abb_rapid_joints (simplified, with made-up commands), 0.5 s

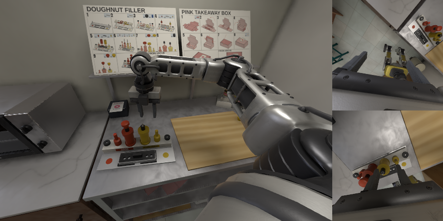R joints 96 49 -88 102 -87 95 -85, 454 -221 195, 3 -2 -100, -67 -75 0, 46. L joints 160 39 -119 94 -38 107 -131, 330 200 468, 0 0 -100, 0 -100 0, 110. Torso joints 439. Base. Head -38 36. Camera 109 -53 488, 64 -49 -59, -61 -79 0
T_ROB_R: MoveAbsJ [96.0,49.0,-88.4,101.6,-86.9,95.1,-85.5], v10, fine, tool0;
T_ROB_R: g_MoveTo 45.7;
T_ROB_L: MoveAbsJ [159.8,38.9,-119.4,93.9,-38.0,107.1,-131.1], v10, fine, tool0;
T_ROB_L: g_MoveTo 110.0;
Set_torso [439.3];
Set_base [0.0,0.0,0.0];
Set_head [-37.5,36.0];

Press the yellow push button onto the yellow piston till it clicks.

T_ROB_R: MoveAbsJ [94.6,69.5,-90.4,110.1,-91.4,93.2,-88.1], v300, fine, tool0;
T_ROB_L: MoveAbsJ [159.8,39.0,-119.4,94.1,-38.1,107.0,-131.1], v10, fine, tool0;
Set_torso [440.2];
